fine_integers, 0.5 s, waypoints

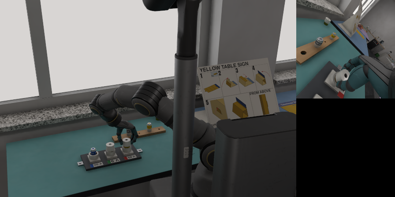R 436 215 62, 1 1 -100, 5 -100 -1, 27, tips 11 18 105, 20 57 105, 6 58 105. Base. Camera -775 436 792, 89 -23 -40, -25 -97 -1
43619,21548,6157,-31270,-815,-209,2748,1126,1770,10467,1966,5728,10505,563,5827,10548,0,0,0

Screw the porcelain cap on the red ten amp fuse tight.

43443,21539,6052,-30798,6228,68,2555,1145,1807,10444,1969,5818,10502,571,5917,10562,-4,-6,1
